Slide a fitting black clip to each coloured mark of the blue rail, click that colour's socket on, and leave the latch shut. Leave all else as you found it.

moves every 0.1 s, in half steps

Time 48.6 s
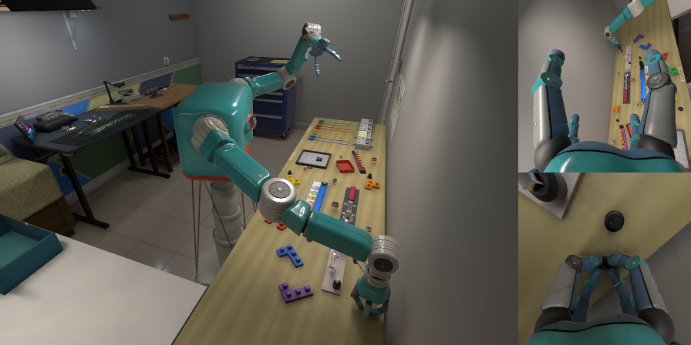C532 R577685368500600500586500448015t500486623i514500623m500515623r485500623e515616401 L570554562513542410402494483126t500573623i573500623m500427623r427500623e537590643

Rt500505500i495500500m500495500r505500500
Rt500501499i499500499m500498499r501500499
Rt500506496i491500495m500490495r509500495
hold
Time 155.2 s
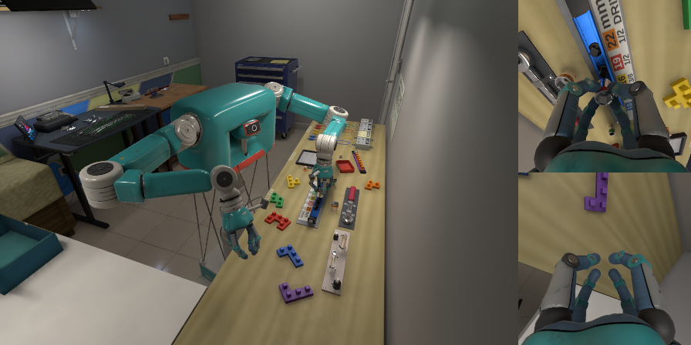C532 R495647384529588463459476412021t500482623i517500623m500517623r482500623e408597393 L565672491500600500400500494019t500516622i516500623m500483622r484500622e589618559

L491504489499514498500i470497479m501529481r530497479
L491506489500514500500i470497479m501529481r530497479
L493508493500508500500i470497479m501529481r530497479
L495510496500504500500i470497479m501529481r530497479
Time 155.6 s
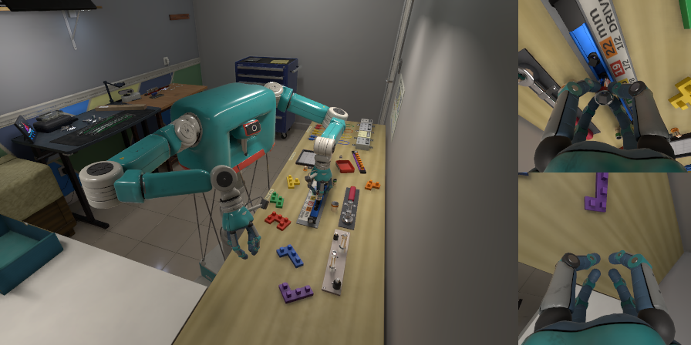C532 R495647384529588463459476412021t500482623i517500623m500517623r482500623e408597393 L564674489500600500400500503019t500516622i516500623m500483622r484500622e588619557

Li470497479m501529481r530497479
Li470497479m501529481r530497479
Li470497479m501529481r530497479
Li470497479m501529481r530497479
Li470497479m501529481r530497479
L499500503498496501500i470497479m501529481r530497479
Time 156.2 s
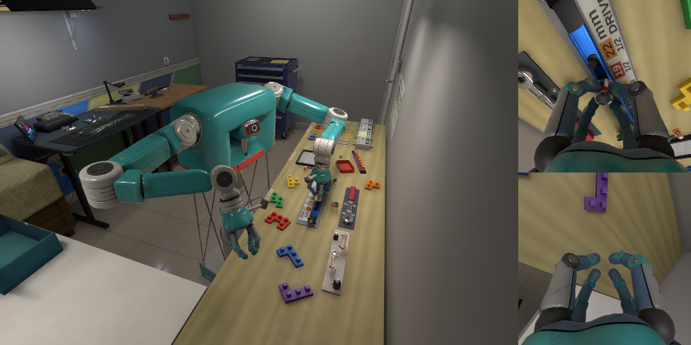C532 R495647384529588463459476412021t500482623i517500623m500517623r482500623e408597393 L563675489500600500400500503019t500515622i516500623m500483622r484500622e588619556

L501500504498490501500i470497479m501529481r530497479
L499500503500488500500i470497479m501529481r530497479
L498502501502488499500i470497479m501529481r530497479
L497500499500490500500t500482490i470497479m501529481r530497479
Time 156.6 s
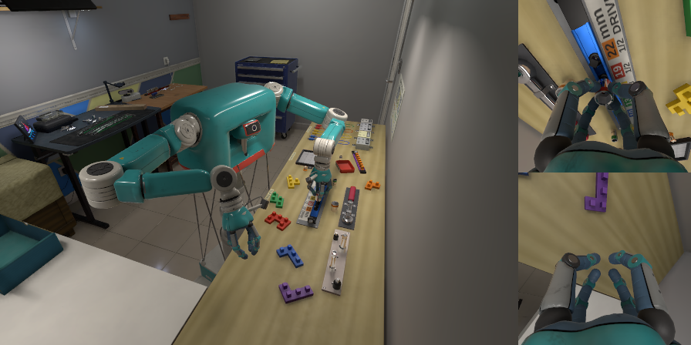C532 R495647384529588463459476412021t500482623i517500623m500517623r482500623e408597393 L563675489500600500400500495019t500515622i516500623m500483622r484500622e588619557

L497500499500490500500i470497479m501529481r530497479
L499500498500488500500i470497479m501529481r530497479
L501500497500488500500i470497479m501529481r530497479
L502500499500488500500i470497478m501529481r530497478
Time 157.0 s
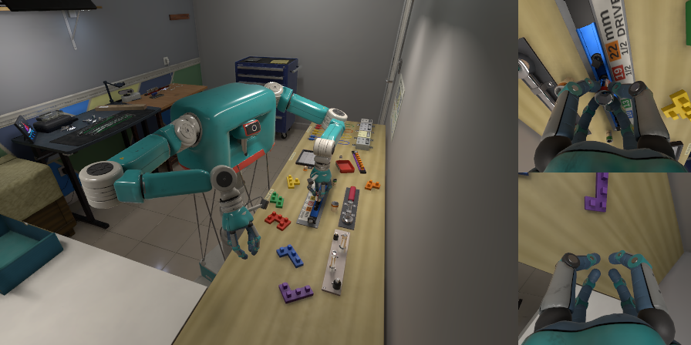C532 R495647384529588463459476412021t500482623i517500623m500517623r482500623e408597393 L563675488500600500401500487020t500516622i516500623m500483622r484500622e588620556

L502500503500488500500i470497478m501529481r530497478
L502500503500490500500i470497478m501529481r530497478
L501500504500490500500i470497479m501529481r530497479
L498502504500488500500i470497479m501529481r530497479
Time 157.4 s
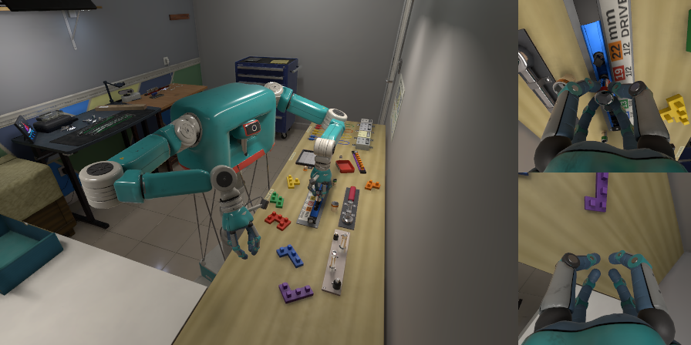C532 R495647384529588463459476412021t500482623i517500623m500517623r482500623e408597393 L564675489500600500402499479020t500516622i516500623m500483622r484500622e588620557

L497502502500488500500i470497478m501529481r530497478
L498500501502488499500i470497479m501529482r530497479
L500502500502490499500i470497479m501529482r530497479
L500502500500494500500i470497478m501529481r530497478
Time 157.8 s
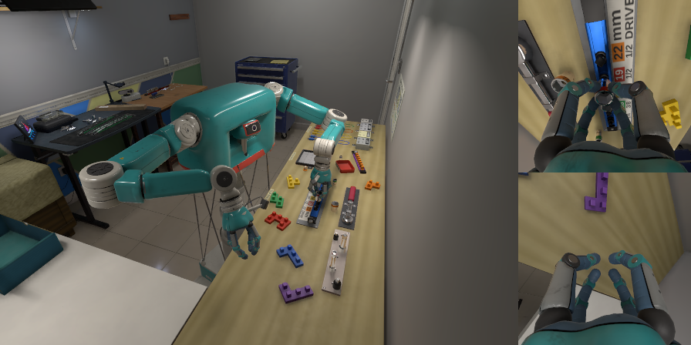C532 R495647384529588463459476412021t500482623i517500623m500517623r482500623e408597393 L564675489500600500404500471019t500516622i516500623m500483622r484500622e588621557

L498500501i470497479m501529482r530497479
Li470497479m501529482r530497479
Li470497479m501529482r530497479
Li470497478m501529481r530497478
L501502504500504500500i470497478m502529481r530497478
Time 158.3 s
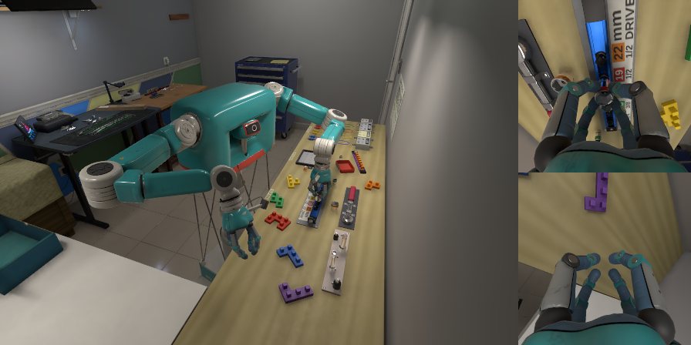C532 R495647384529588463459476412021t500482623i517500623m500517623r482500623e408597393 L564675489500600500404500471019t500516622i516500622m500483622r484500622e588621557

L502504506500510500500i470497479m502529482r530497479
L499502506500512500500i470497479m502529482r530497479
L495502503502512499500i470497479m502529482r530497479
L496502501502510499500i470497479m502529482r530497479
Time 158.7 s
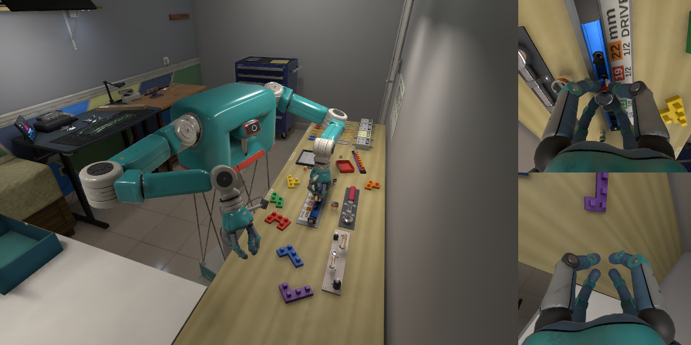C532 R495647384529588463459476412021t500482623i517500623m500517623r482500623e408597393 L563675489500600500402500479019t500516622i516500622m500483622r484500622e588620557

L494500499500510500500i470497479m502529482r530497479
L496500498500508500500i470497479m502529482r530497479
L499502498500506500500i470497479m502529482r530497479
L501500497500504500500i470497479m502529482r530497479
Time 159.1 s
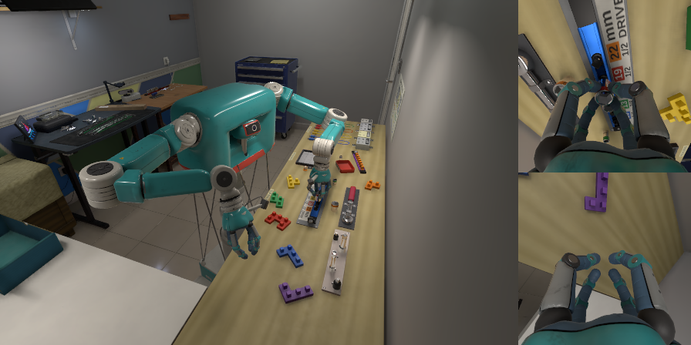C532 R495647384529588463459476412021t500482623i517500623m500517623r482500623e408597393 L563675488500600500401500484019t500516622i516500622m500483622r484500622e588620556

L502500499500504500500i470497479m502529482r530497479
L502500499500504500500i470497479m502529482r530497479
L502500499500504500500i470497479m502529482r530497479
L504500499500508500500i470497479m502529482r530497479
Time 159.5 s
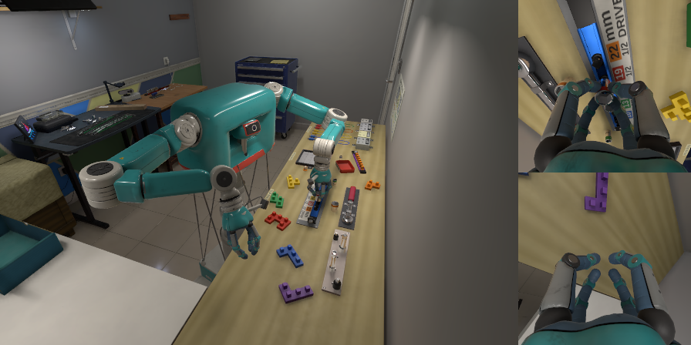C532 R495647384529588463459476412021t500482623i517500623m500517623r482500623e408597393 L563675488500600500401500487019t500516622i516500622m500483622r484500622e588620556

L507500503500510500500i470497479m502529482r530497479
L504500507500510500500i470497479m502529482r530497479
L501500509500510500500t500481489i470497479m502529481r530497479
L496500508500512500500i470497479m502529481r530497479
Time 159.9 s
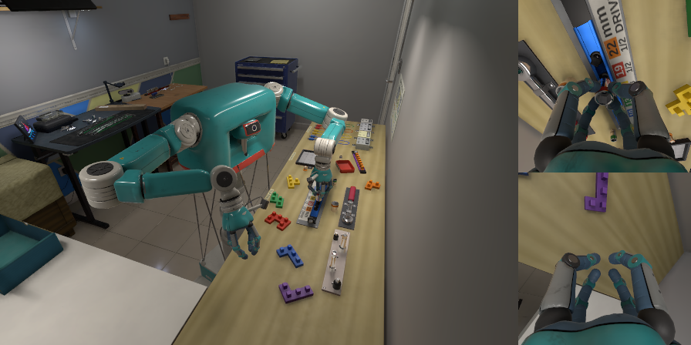C532 R495647384529588463459476412021t500482623i517500623m500517623r482500623e408597393 L564675489500600500400500495019t500516622i516500622m500483622r484500622e589619557

L492500503500512500500i470497479m502529481r530497479
L492502498500512500500i470497479m502529481r530497479
L494500494500510500500i470497478m502529481r530497478
L498500494500510500500i470497479m502529482r530497479
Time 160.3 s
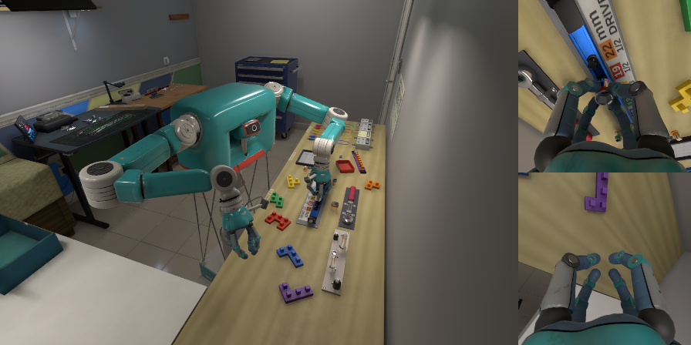C532 R495647384529588463459476412021t500482623i517500623m500517623r482500623e408597393 L563675489500600500400500503019t500516622i516500622m500483622r484500622e588619557

L502500496500512500500i470497479m502529482r530497479
L504500499500512500500i470497478m502529481r530497478
L507500503500510500500i470497479m502529481r530497479
L504500507500510500500i470497479m502529481r530497479
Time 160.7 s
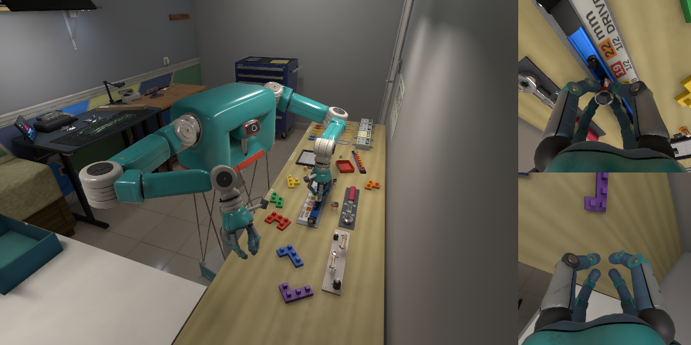C532 R495647384529588463459476412021t500482623i517500623m500517623r482500623e408597393 L564675488500600500401500511019t500516622i516500622m500483622r484500622e589618556

L501502509500512500500i470497479m502529481r530497479
L498502504500512500500i470497479m502529481r530497479
L496502501502510499500i470497479m502529481r530497479
Li470497479m502529481r530497479
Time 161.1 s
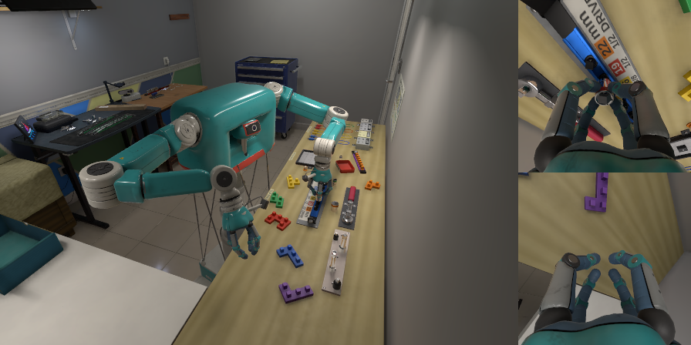C532 R495647384529588463459476412021t500482623i517500623m500517623r482500623e408597393 L564675489500600500402500519019t500516622i516500622m500483622r484500622e589618557

L497502499i470497479m502529482r530497479
Li470497479m502529482r530497479
Li470497479m502529481r530497479
Li470497479m502529481r530497479
L499502503500496500500i470497479m502529481r530497479
L502504506500492500500i470497479m502529482r530497479
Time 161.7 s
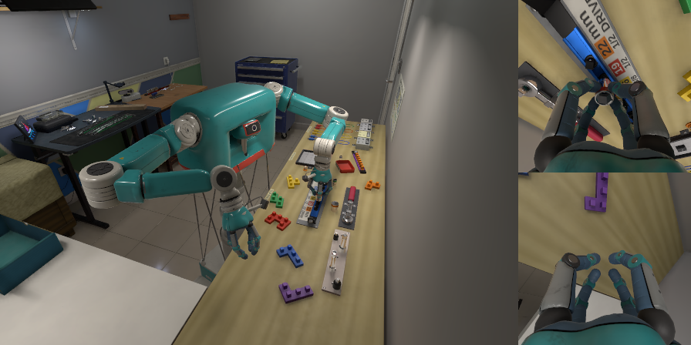C532 R495647384529588463459476412021t500482623i517500623m500517623r482500623e408597393 L564675489500600500401500517019t500516622i516500622m500483622r484500622e589618557

L497502507500490500500i470497479m502529481r530497479
L491502504500488500500i470497479m502529481r530497479
L492502498500488500500i470497479m502529481r530497479
L493500493500488500500i470497479m502529481r530497478
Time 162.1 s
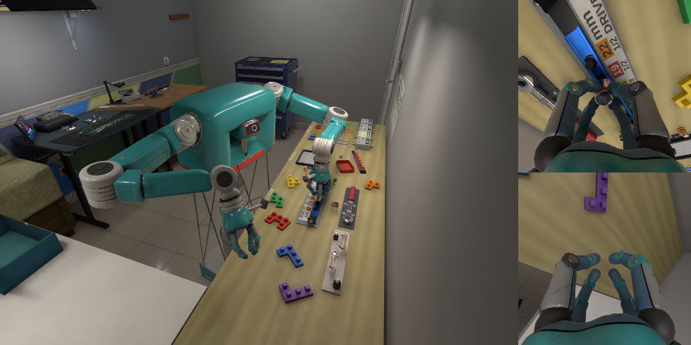C532 R495647384529588463459476412021t500482623i517500623m500517623r482500623e408597393 L563675489500600500400500508019t500516622i516500622m500483622r483500622e589618557

L499500491500488500500i470497479m502529482r530497479
L506500494500488500500i470497479m502529482r530497479
L509500499500488500500i470497479m502529482r530497479
L508500504500488500500i470497479m502529482r530497479
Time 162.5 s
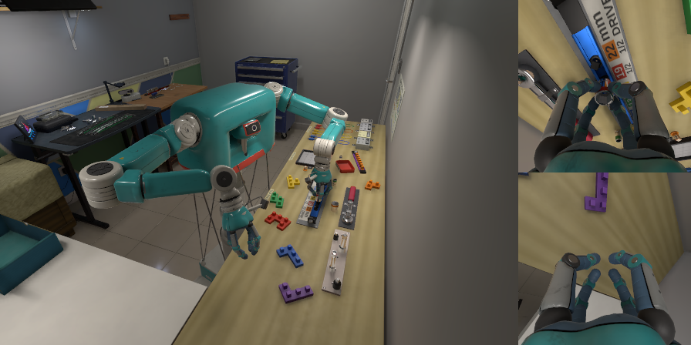C532 R495647384529588463459476412021t500482623i517500623m500517623r482500623e408597393 L564675488500600500400500499019t500516622i516500622m500483622r484500622e588618556

L504500509500488500500i470497479m502529481r530497479
L501500512500490500500i470497479m502529481r530497479
L494500509500490500500i470497479m502529481r530497479
L491500504500488500500i470497479m502529481r530497479
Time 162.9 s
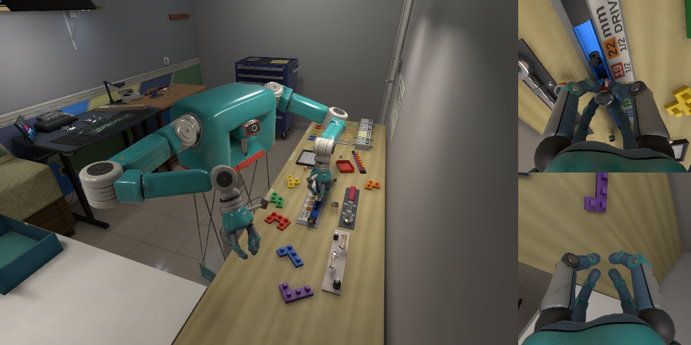C532 R495647384529588463459476412021t500482623i517500623m500517623r482500623e408597393 L563675489500600499400500491019t500516622i516500622m500483622r484500622e589619557

L491500497500488500500i470497479m502529481r530497479
L493500493500488500500i470497479m502529481r530497478
L499500491500488500500i470497479m502529481r530497478
L506500494500488500500i470497479m502529482r530497479
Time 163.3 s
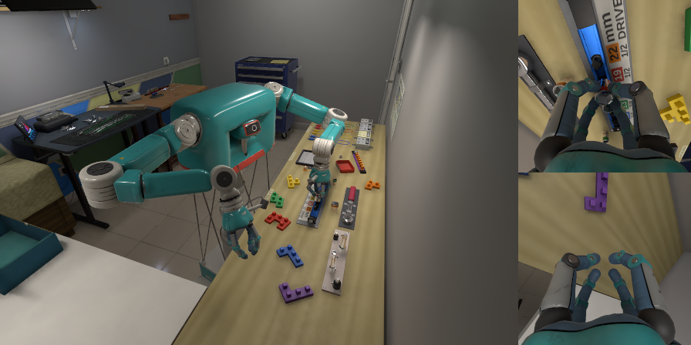C532 R495647384529588463459476412021t500482623i517500623m500517623r482500623e408597393 L563675488500600500402500482019t500516622i516500622m500483622r484500622e588620556

L509500499500488500500i470497479m502529482r530497479
L509500503500488500500i470497479m502529482r530497479
L506500508500488500500i470497479m502529482r530497479
L501502512500488500500i470497479m502529482r530497479
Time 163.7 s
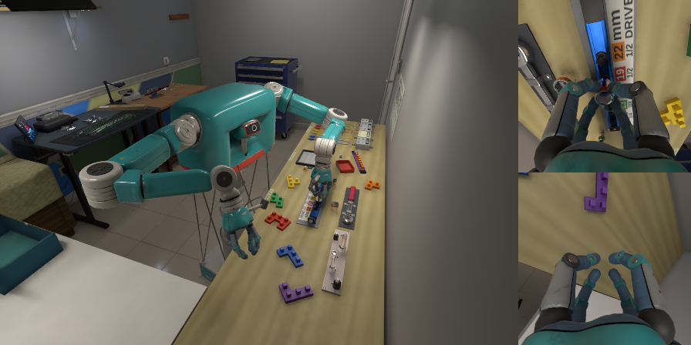C532 R495647384529588463459476412021t500482623i517500623m500517623r482500623e408597393 L564675489500600499404500474019t500516622i516500622m500483622r484500622e588620557

L497502507502488499500i470497479m502529481r530497479
L494502499502490499500i470497479m502529481r530497479
L494502499500494500500i470497479m502529481r530497479
L497502499i470497479m502529481r530497479
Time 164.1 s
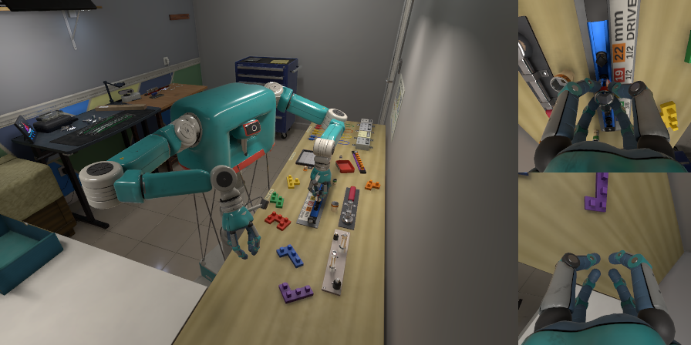C532 R495647384529588463459476412021t500482623i517500623m500517623r482500623e408597393 L563675489500600500405500468019t500516622i516500622m500483622r484500622e588620557

L498500501i470497479m502529482r530497479
Li470497479m502529482r530497479
Li470497479m502529482r530497479
L499502503500496500500i470497479m502529481r530497478
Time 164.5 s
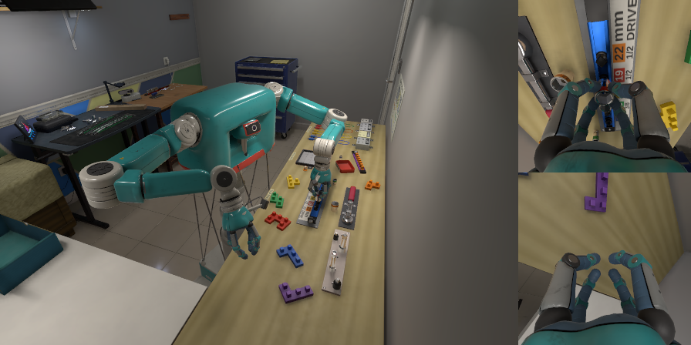C532 R495647384529588463459476412021t500482623i517500623m500517623r482500623e408597393 L563675489500600500405500467019t500516622i516500622m500483622r484500622e588620557

L499502503500490500500i470497479m502529481r530497478
L499502503502486499500i470497479m502529482r530497479
L497500502502488499500i470497479m502529482r530497479
L496498501500488500500i470497479m502529481r530497479
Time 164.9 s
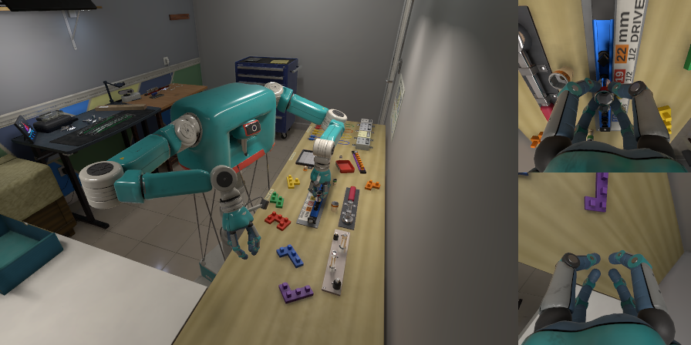C532 R495647384529588463459476412021t500482623i517500623m500517623r482500623e408597393 L563675489501600500409501459020t500516622i516500622m500483622r484500622e588621557

L497498499500488500500i470497479m502529481r530497479
L497500499500488500500i470497479m502529482r530497479
L498496501500502500500i470497479m502529482r530497479
Li470497479m502529482r530497479
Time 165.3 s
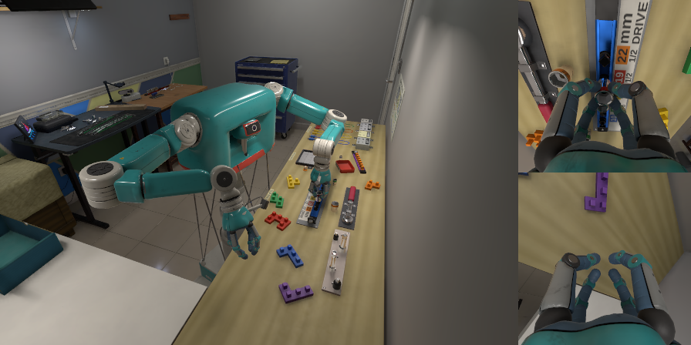C532 R495647384529588463459476412021t500482623i517500623m500517623r482500623e408597393 L563675489501600500410501457020t500515622i516500622m500482622r484500622e588621557

Li470497479m502529481r530497478
Li470497479m502529481r530497479
Li470497479m502529481r530497478
L498498501t500485492i475498484m502524486r525498484
L498500501t500494497i490499495m501510496r511499495
L498502501t500501500i501500500m500499500r499500500
Lt500502500i502500500m500498500r498500500
L498498501t500503500i503500500m500497500r497500500
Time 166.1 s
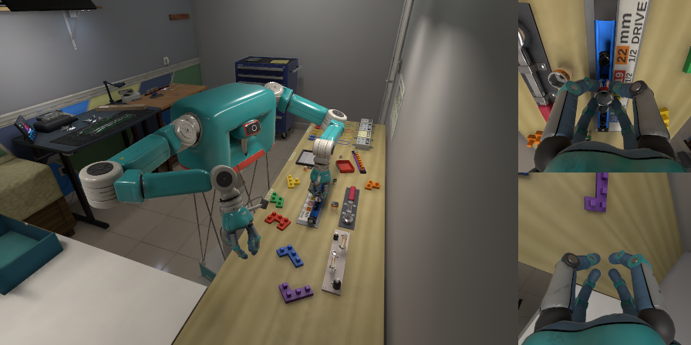C532 R495647384529588463459476412021t500482623i517500623m500517623r482500623e408597393 L563676489501600500410501457024t500517623i519500623m500480623r481500623e588621557

L500486500
L501474502
L501472502t500501500m500501500
L501476502t500501500i501500500m500501500
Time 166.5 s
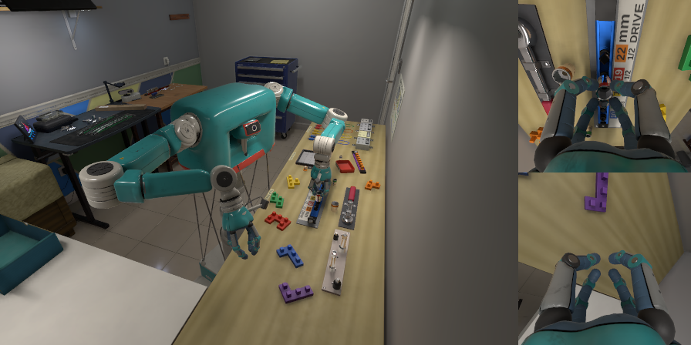C532 R495647384529588463459476412021t500482623i517500623m500517623r482500623e408597393 L563672489501600500410501457027t500519623i520500623m500479623r480500623e588619557

L501484502t500502500m500500501r499500500
Li501500500m500499500
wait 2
Lt500498500i497500500m500503500r503500500
Lt500496500i496500500m500504500r504500500
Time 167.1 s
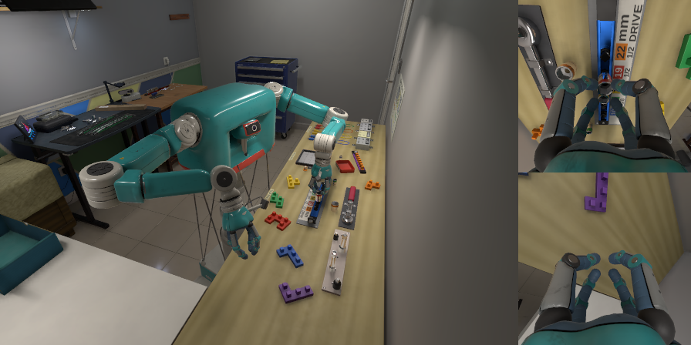C532 R495647384529588463459476412021t500482623i517500623m500517623r482500623e408597393 L564670489501600500410501457029t500521623i521500623m500479623r479500623e589618557

Li496500500m500504500r504500500
Lt500496500i495500500m500505500r504500500
Lt500496500i495500500m500505500r504500500
Lt500496500m500505500r504500500
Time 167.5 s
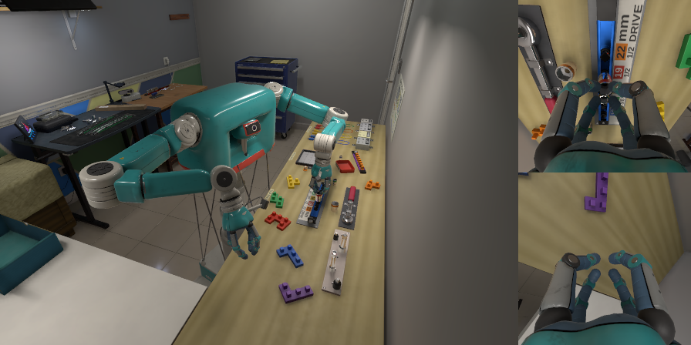C532 R495647384529588463459476412021t500482623i517500623m500517623r482500623e408597393 L564670489501600500410501457019t500516623i516500623m500484623r484500623e589618557

Lt500498499i496500498m500504498r504500498
Lt500490495i484500492m500516492r516500492
Lt500498499i496500498m500504498r504500498
Lt500492496i488500494m500512494r512500494
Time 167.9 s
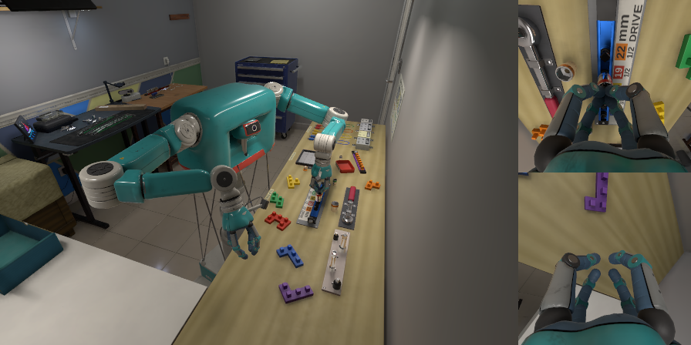C532 R495647384529588463459476412021t500482623i517500623m500517623r482500623e408597393 L564670489501600500410501457004t500509620i507500620m500492620r493500619e589618556

Lt500492496i487500492m500514492r513500493
Lt500488493i482500488m500519487r518500488
L500498500t500505503i505500503m500496503r494500503
L500500500i507500504m500494504r493500504
L498504501t500505503i507500504m500494503r493500504
L498508501i504500502
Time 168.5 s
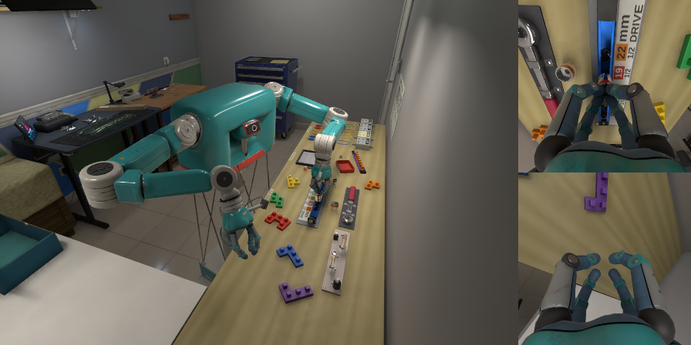C532 R495647384529588463459476412021t500482623i517500623m500517623r482500623e408597393 L564671489501600500410501457010t500512622i511500623m500489623r489500622e588619557

L498512501
L498518501
L499522503
L499522503i502500501
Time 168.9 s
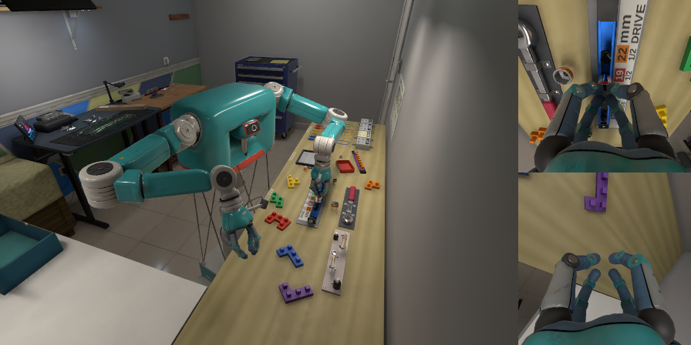C532 R495647384529588463459476412021t500482623i517500623m500517623r482500623e408597393 L564673488501600500410501457011t500513623i511500622m500489622r489500622e588620557

L499524503
L499524506i503500502m500496502r496500502
Li504500502m500496503
Li505500503m500495503r495500503
Lt500501501m500494504r494500503
Li506500503
L499526506m500493504r493500503
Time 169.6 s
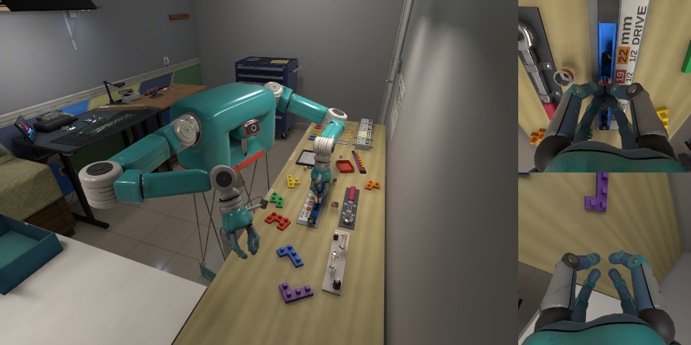C532 R494647385529588463459476412021t500482623i517500623m500517623r482500623e408597393 L564673488501600499410501457009t500512623i510500622m500490621r490500622e588620556

L499532506i507500503
L499536506t500501502i507500504m500492505r492500504
L499538506t500502502i508500504m500492505r492500504
L503500501500500500500m500490505
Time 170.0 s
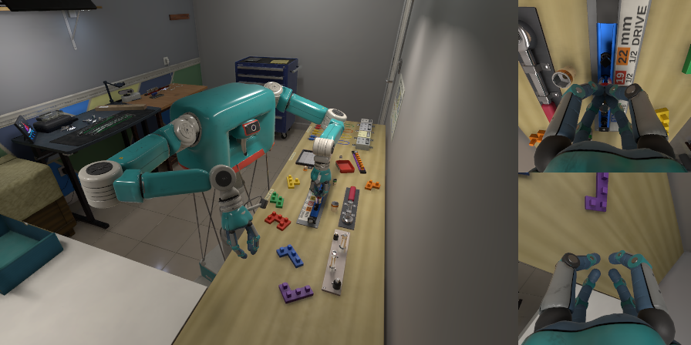C532 R494647385529588462459476412021t500482623i517500623m500517623r482500623e408597393 L564674488501600499410501457007t500511623i510500622m500491622r489500622e588620557

Lt500504502i509500505r491500504
Lt500502501m500490504
Lt500500499i498500499m500491503
Lt500499499i495500498
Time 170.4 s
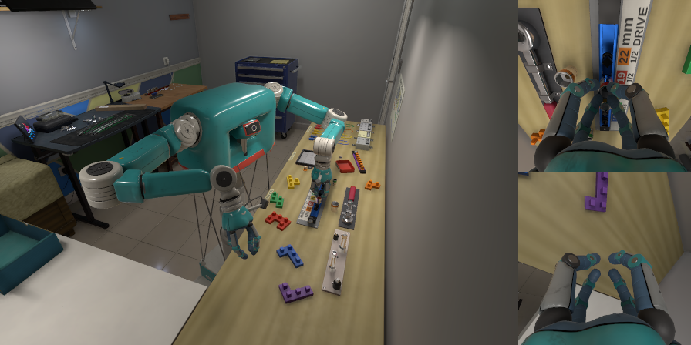C532 R495647384529588463459476412021t500482623i517500623m500517623r482500623e408597393 L564674488501600499410501457013t500513624i517500625m500487624r486500624e588620556

Li495500497
L499502503t500502499i499500498m500490502r493500501
L499494503t500502500m500490502
L505480511m500491502
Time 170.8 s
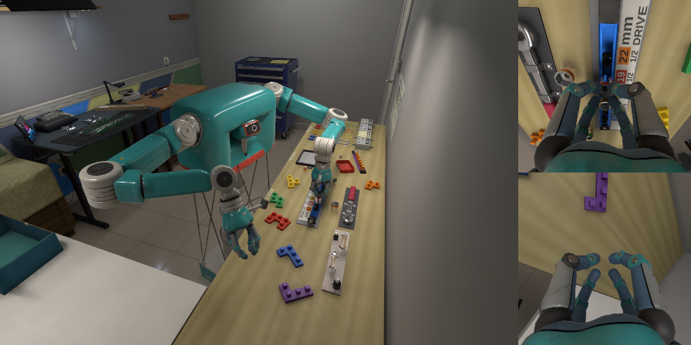C532 R495647384529588463459476412021t500482623i517500623m500517623r482500623e408597393 L564673488501600499410501457022t500515623i514500623m500479626r482500624e588620556

L520460530496498498500m500502498r497500500
L536454550491496494500m500506498r503500499
L552468571483492489500m500507498r505500499
L561484584477488484500
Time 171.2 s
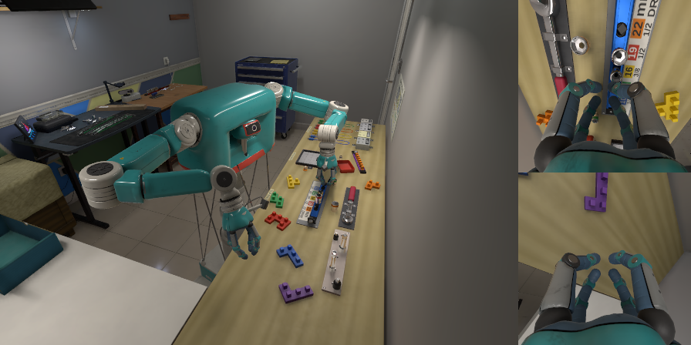C532 R495647384529588463459476412021t500482623i517500623m500517623r482500623e408597393 L574666500508599490412502452018t500515623i515500623m500484624r483500624e593615570

L563494588478484481500r503500499
L563496588481480479500
L565498587483478478500
L562500586486478478500
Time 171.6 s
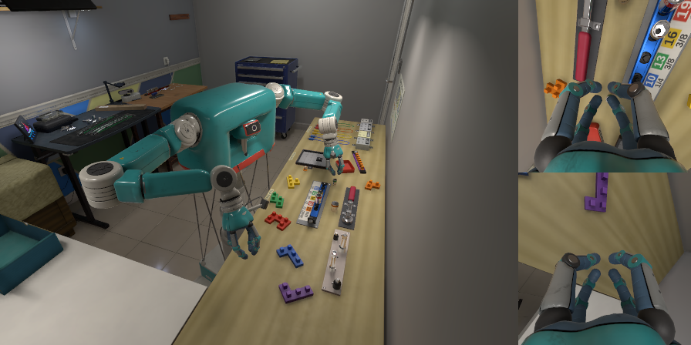C532 R495647384529588463459476412021t500482623i517500623m500517623r482500623e408597393 L588665519526594478421507439017t500515623i515500623m500485623r485500623e592611598

L562498589488476479500
L560498590494476484500
L555498593500476493500
L547498596504478499500
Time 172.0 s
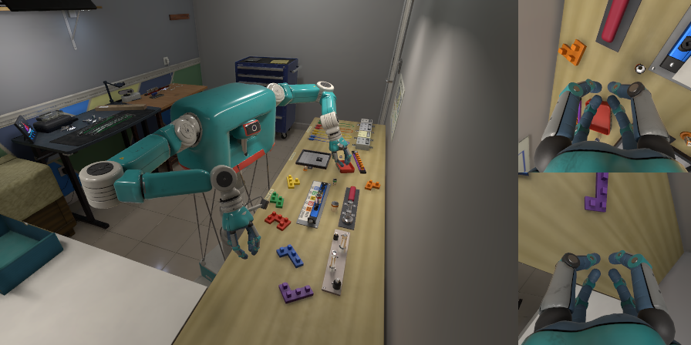C532 R495647384529588463459476412021t500482623i517500623m500517623r482500623e408597393 L601665539538591481434512426017t500515623i515500623m500485623r485500623e585604618

L538498600508478509500
L530498600512478518500
L523498600512478526500
L518498599510478529500
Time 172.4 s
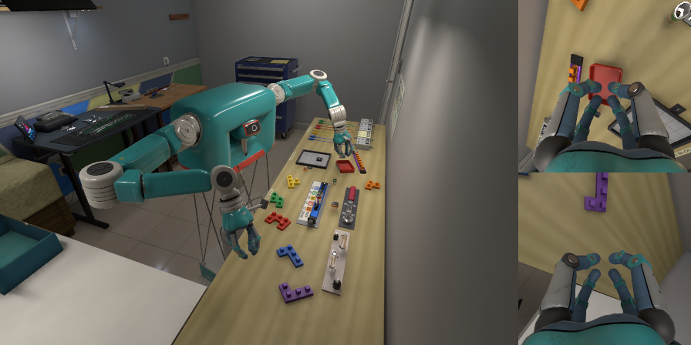C532 R495647384529588463459476412021t500482623i517500623m500517623r482500623e408597393 L607665562526596494445510417017t500515623i515500623m500485623r485500623e577592630

L514496604508478531500
L512500605506480530500
L511508603503486527500
L511520592501490523500
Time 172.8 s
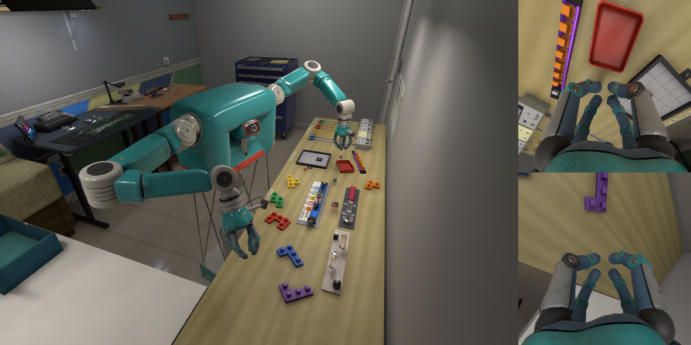C532 R495647384529588463459476412021t500482623i517500623m500517623r482500623e408597393 L610667585505600500455503411017t500515623i515500623m500485623r485500623e569582636

L507534572501494516500
L504542545500496507500
L502540521
L501530504
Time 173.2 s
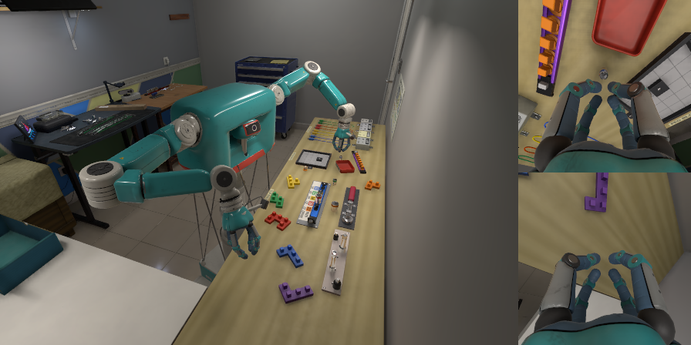C532 R495647384529588463459476412021t500482623i517500623m500517623r482500623e408597393 L611676593500600500458500409017t500515623i515500623m500485623r485500623e568583637

L500516500
hold
hold
L498498501
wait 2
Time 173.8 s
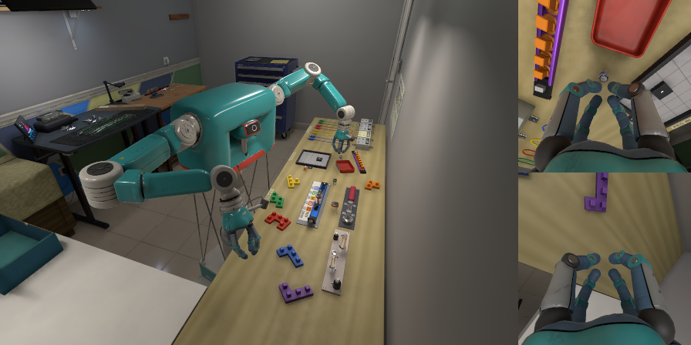C532 R495647384529588463459476412021t500482623i517500623m500517623r482500623e408597393 L611677593500600500458500409017t500515623i515500623m500485623r485500623e569584637

L501500494t500497500i498500500m500503500r502500500
L503502491t500496498i496500498m500505498r505500498
L505504489t500489494i485500492m500516491r516500492
L505504489t500497499i496500499m500505498r504500499
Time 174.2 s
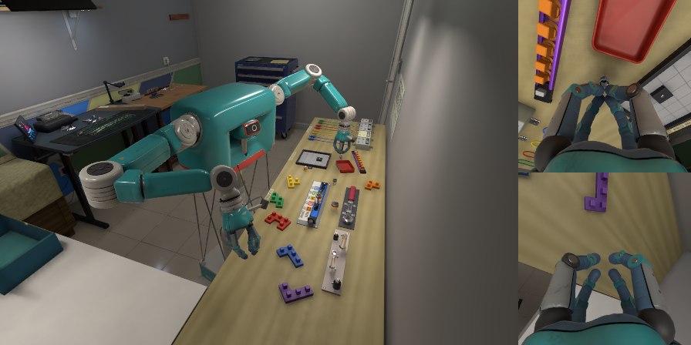C532 R495647384529588463459476412021t500482623i517500623m500517623r482500623e408597393 L611678591500600500458500409002t500508620i508500620m500493620r493500620e570586637

L504506492t500492497i489500495m500511494r511500494
L501508494500502500500t500493496i490500494m500512493r511500493
L501510497t500501501i501500501m500500501r500500501
L500512500t500504502i505500503m500495503r495500503
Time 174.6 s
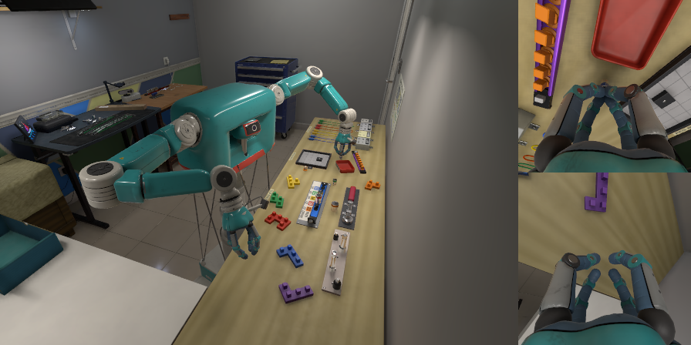C532 R495647384529588463459476412021t500482623i517500623m500517623r482500623e408597393 L612681590500600500457500410003t500509621i508500621m500492621r492500621e571588636

L498510501
L498508501t500502501
Lt500501501i501500501
Lr499500501
hold
Lm500499501
Lt500497499i494500498m500505498r506500498
